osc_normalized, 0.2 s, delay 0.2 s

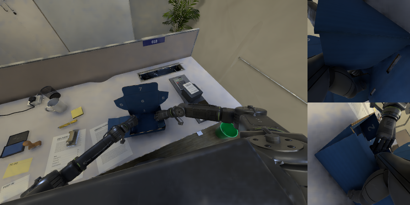R 419 -139 766, 33 5 -94, 1 100 6, 31, tips 13 22 104, 19 66 106, 3 65 105, -10 62 102, -23 58 91. L 452 59 764, 69 9 -72, -13 99 0, 0, tips 11 -33 103, 18 -43 106, 3 -43 104, -11 -41 102, -23 -42 91. Base. Camera 119 -17 1458, 54 -13 -83, -23 -97 0

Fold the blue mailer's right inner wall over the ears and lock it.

[0.013, 0.004, -0.006, -0.030, -0.109, -0.001, 0.59, -0.006, -0.044, 0.019, 0.005, 0.019, 0.012, 0.000, 0.006, 0.006, -0.003, 0.008, -0.001, 0.000, 0.000, 0.000, 0.000, 0.000, 0.000, 0.000, 0.000, 0.000, 1.00, 0.000, 0.000, 0.000, 0.000, 0.000, 0.000, 0.000, 0.000, 0.000, 0.000, 0.000, 0.000, 0.000, 0.000, 0.000, 0.000, 0.000, 0.000]
